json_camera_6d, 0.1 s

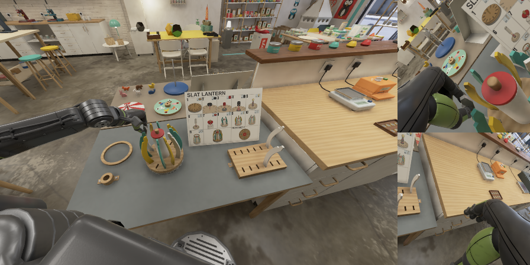R 422 52 245, 1 69 72, 53 -61 59, 96, tips 15 -12 123, 21 106 124, 4 106 125, -13 107 122, -28 104 102. L -242 -13 587, 2 60 80, -25 77 -58, 0, tips 15 -37 124, 16 -53 126, 6 -45 62, -10 -43 56, -22 -42 51. Base. Head 17 46. Camera 1409, 0 -70 -72
{"right": {"position": [0.422, 0.052, 0.245], "rotation": [-0.849, -0.377, 0.369, 0.528, -0.615, 0.586], "gripper": 0.096, "thumb": [0.015, -0.012, 0.123], "index": [0.021, 0.106, 0.124], "middle": [0.004, 0.106, 0.125], "ring": [-0.013, 0.107, 0.122], "little": [-0.028, 0.104, 0.102]}, "left": {"position": [-0.242, -0.013, 0.587], "rotation": [0.968, 0.192, -0.164, -0.252, 0.773, -0.582], "gripper": 0.000, "thumb": [0.015, -0.037, 0.124], "index": [0.016, -0.053, 0.126], "middle": [0.006, -0.045, 0.062], "ring": [-0.010, -0.043, 0.056], "little": [-0.022, -0.042, 0.051]}, "base": [0.000, 0.000, 0.000], "head": [0.300, 0.799]}

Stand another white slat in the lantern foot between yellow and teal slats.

{"right": {"position": [0.422, 0.052, 0.245], "rotation": [-0.849, -0.377, 0.369, 0.528, -0.615, 0.586], "gripper": 0.096, "thumb": [0.015, -0.012, 0.123], "index": [0.021, 0.106, 0.124], "middle": [0.004, 0.106, 0.125], "ring": [-0.013, 0.107, 0.122], "little": [-0.028, 0.104, 0.102]}, "left": {"position": [-0.242, -0.010, 0.591], "rotation": [0.968, 0.192, -0.164, -0.252, 0.773, -0.582], "gripper": 0.000, "thumb": [0.017, -0.050, 0.120], "index": [0.018, -0.041, 0.122], "middle": [0.006, -0.045, 0.062], "ring": [-0.011, -0.043, 0.055], "little": [-0.022, -0.042, 0.051]}, "base": [0.000, 0.000, 0.000], "head": [0.298, 0.799]}
